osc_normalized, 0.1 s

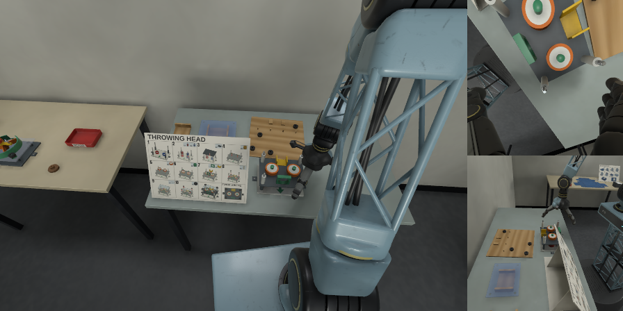R 463 -160 968, 2 -1 -100, 74 -67 2, 152, tips 0 -117 158, 30 114 163, 0 116 161, -30 116 161. Base. Camera 16 194 1713, 61 -8 -79, -12 -99 0

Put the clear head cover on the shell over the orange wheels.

[0.000, -0.001, 0.097, 0.000, 0.000, 0.000, -1.00, 0.000, 0.007, 0.010, 0.000, -0.026, 0.016, 0.000, -0.020, 0.020, 0.000, -0.020, 0.020, 0.000, 0.000, 0.000]
